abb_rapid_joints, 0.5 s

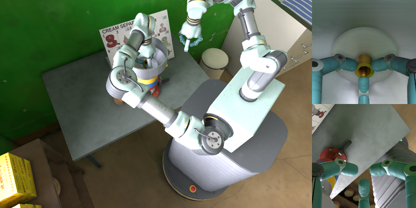R joints 117 39 -87 116 -104 121 45, 390 -161 299, 0 0 -100, -99 12 0, 22, tips 0 -19 132, 16 9 132, -16 10 133. L joints 112 16 -96 87 -104 110 67, 498 33 256, -1 -2 -100, 84 54 -2, 24, tips 0 21 132, 18 -9 132, -16 -9 132. Torso joints 284. Base. Camera 47 527 1055, 29 -38 -88, -76 -64 3
T_ROB_R: MoveAbsJ [116.6,39.2,-87.1,116.4,-104.3,121.2,45.1], vmax, fine, tool0;
T_ROB_R: g_MoveTo 21.6;
T_ROB_R: Set_thumb [0.0,-19.0,132.3];
T_ROB_R: Set_index [16.1,9.3,132.4];
T_ROB_R: Set_middle [-16.3,9.6,132.6];
T_ROB_L: MoveAbsJ [112.0,16.1,-96.4,87.3,-103.5,109.8,67.2], vmax, fine, tool0;
T_ROB_L: g_MoveTo 23.6;
T_ROB_L: Set_thumb [0.0,21.4,132.0];
T_ROB_L: Set_index [17.5,-9.1,132.3];
T_ROB_L: Set_middle [-15.6,-9.4,132.1];
Set_torso [283.9];
Set_base [0.0,0.0,0.0];

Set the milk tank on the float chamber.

T_ROB_R: MoveAbsJ [116.5,39.2,-87.1,116.3,-104.3,121.2,45.0], vmax, fine, tool0;
T_ROB_R: Set_thumb [0.0,-19.4,132.2];
T_ROB_R: Set_index [16.8,8.7,132.3];
T_ROB_R: Set_middle [-16.0,9.8,132.5];
T_ROB_L: MoveAbsJ [111.9,16.1,-96.5,87.1,-103.5,109.8,67.1], vmax, fine, tool0;
T_ROB_L: g_MoveTo 50.8;
T_ROB_L: Set_thumb [0.0,34.5,136.3];
T_ROB_L: Set_index [32.7,-18.4,138.8];
T_ROB_L: Set_middle [-32.7,-18.7,138.6];
